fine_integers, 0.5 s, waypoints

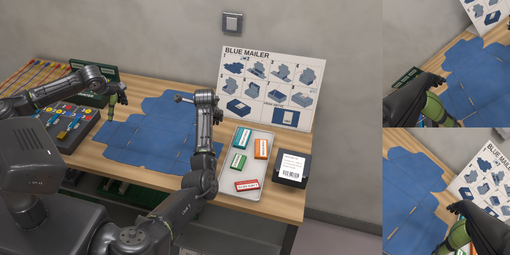R 680 -207 949, -14 0 -99, 99 1 -14, 96, tips 15 -12 123, 21 106 124, 4 106 125, -13 107 122, -28 104 102. L 622 130 1016, -9 0 -100, -100 1 9, 96, tips 15 12 123, 21 -106 124, 4 -106 125, -13 -107 122, -28 -104 102. Base. Camera -286 -487 1868, 70 25 -67, 31 -95 -3
68006,-20717,94947,-21410,-21536,1546,9600,1495,-1206,12306,2110,10567,12423,395,10634,12532,-1254,10670,12162,-2815,10437,10222,62179,13026,101583,21619,-21843,-1038,9600,1506,1199,12309,2109,-10566,12423,399,-10621,12529,-1253,-10688,12155,-2813,-10439,10221,0,0,0

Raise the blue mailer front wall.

67999,-20712,94964,-21406,-21534,1541,9600,1492,-1200,12307,2112,10562,12425,393,10631,12533,-1256,10666,12164,-2816,10434,10224,68292,20084,93551,21430,-21667,-1448,9600,1507,1197,12309,2108,-10566,12423,399,-10620,12529,-1253,-10688,12155,-2813,-10439,10221,8,-2,-3
